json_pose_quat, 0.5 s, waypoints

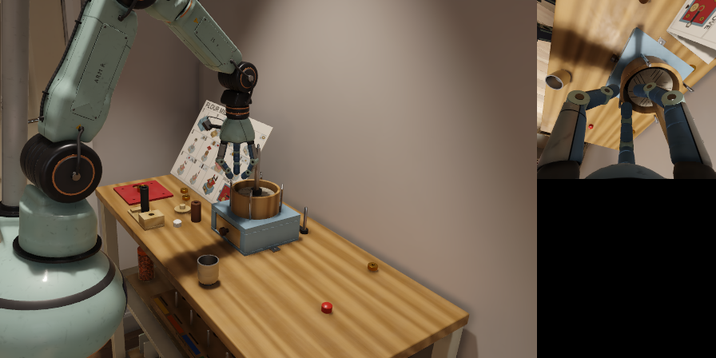R 415 65 200, 2 0 -100, 100 1 2, 24, tips 0 -20 147, 17 10 146, -17 10 147. Base. Camera -203 -941 641, 54 76 -36, 82 -57 5
{"arm": {"position": [0.415, 0.065, 0.200], "rotation": [0.008, 0.705, 0.709, 0.007], "gripper": 0.024, "thumb": [0.000, -0.020, 0.147], "index": [0.017, 0.010, 0.146], "middle": [-0.017, 0.010, 0.147]}, "base": [0.000, 0.000, 0.000]}

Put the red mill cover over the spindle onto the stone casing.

{"arm": {"position": [0.415, 0.065, 0.205], "rotation": [-0.001, 0.705, 0.709, 0.003], "middle": [-0.018, 0.010, 0.147]}}
